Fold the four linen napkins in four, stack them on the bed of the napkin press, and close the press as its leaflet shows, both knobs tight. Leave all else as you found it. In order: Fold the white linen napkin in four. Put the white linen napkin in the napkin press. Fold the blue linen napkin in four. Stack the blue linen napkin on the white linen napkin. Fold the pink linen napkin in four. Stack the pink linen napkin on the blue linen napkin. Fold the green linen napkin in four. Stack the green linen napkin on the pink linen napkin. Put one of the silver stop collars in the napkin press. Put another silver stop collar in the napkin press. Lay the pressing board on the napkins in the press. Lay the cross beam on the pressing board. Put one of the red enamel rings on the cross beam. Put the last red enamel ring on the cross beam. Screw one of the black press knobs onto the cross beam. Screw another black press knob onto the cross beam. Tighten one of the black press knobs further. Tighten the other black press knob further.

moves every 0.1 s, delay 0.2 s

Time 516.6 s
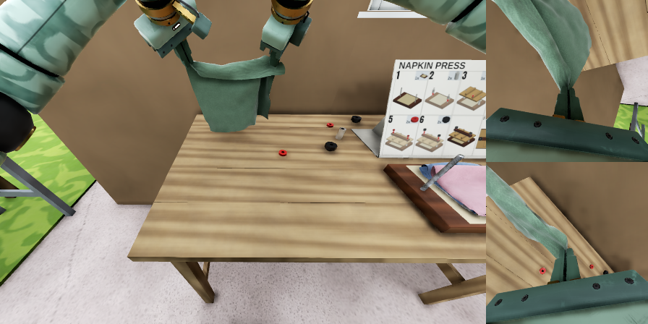C541 R517521374499574567549442565002e572501294 L462521373499574567430548446002e419520294 E497541

R499519494493500500500 L497520494493499500500
R500522490491500500500 L497522490491500500500
R500522487490500500500 L498521487490500500500
R500520486491500500500 L499520486491500500500
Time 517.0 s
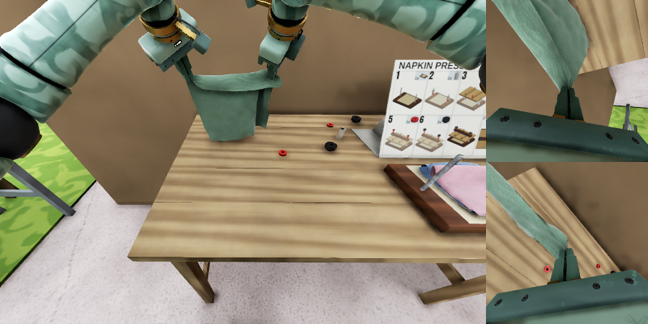C541 R516530372498581559548449571002e572504296 L460530371498580559431542441002e417523294 E497541

R501518485492500500500 L500518485492500500500
R501517484493500500500 L500517484493500500500
R502515483494500499500 L501515483494500500500
R502514481494500499500 L501514481494500500500
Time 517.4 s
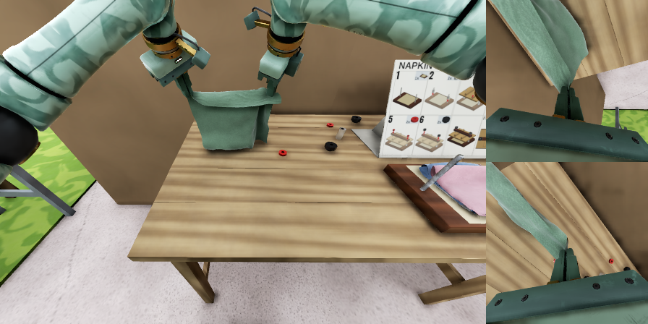C541 R517539366498587549548458577002e574506296 L460539365498587549431535436002e415526293 E497541

R502514480494500500500 L501514480493500500500
R502514480494500500500e508497496 L501513479493500500500
R501513479493500500500e506497497 L501513479494500500500
R501512478493500500500 L501512478494500500500
